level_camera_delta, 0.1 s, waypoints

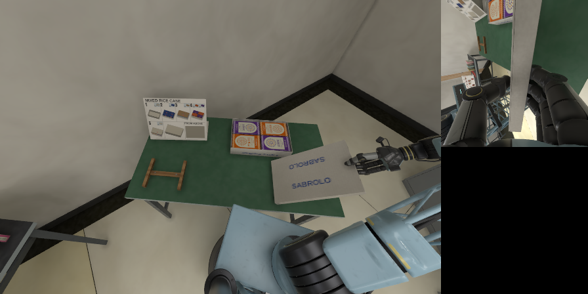R 634 729 378, -75 65 6, 65 76 -5, 8, tips 0 -17 176, 30 14 178, 0 14 178, -30 13 178. Base. Camera 1019, 0 83 55, 100 0 0

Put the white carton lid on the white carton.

R488483501500500498492t500514495i500492498m500492497r500491497 B500500500
